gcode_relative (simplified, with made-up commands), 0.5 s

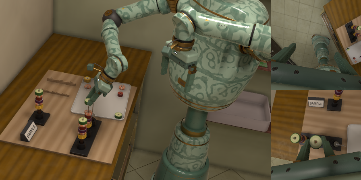R 458 -221 222, 45 -21 -87, -44 -90 -1, 32. L 410 211 560, 0 0 -100, 0 -100 0, 110. Base. Camera 1271 1033 1254, -54 -64 -54, -80 58 12

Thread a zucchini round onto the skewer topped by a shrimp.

T1 G91 G1 X0.0 Y0.0 Z-30.0 A-0.6 B0.4 C0.0 S27.1
